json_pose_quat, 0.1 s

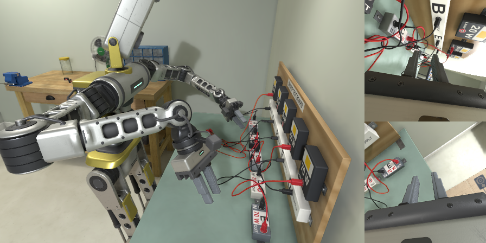R 453 -380 1083, 44 -17 -88, -36 -93 0, 27. L 529 172 1003, 59 -73 -34, 14 -31 94, 27. Base. Camera 491 -785 1474, -22 87 -44, 97 24 -3
{"right": {"position": [0.453, -0.380, 1.083], "rotation": [0.044, 0.954, -0.175, 0.237], "gripper": 0.027}, "left": {"position": [0.529, 0.172, 1.003], "rotation": [0.535, 0.781, 0.239, 0.214], "gripper": 0.027}, "base": [0.000, 0.000, 0.000]}

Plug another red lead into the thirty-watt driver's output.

{"left": {"position": [0.514, 0.180, 0.998], "rotation": [0.556, 0.741, 0.303, 0.221]}, "base": [0.000, 0.000, -0.001]}
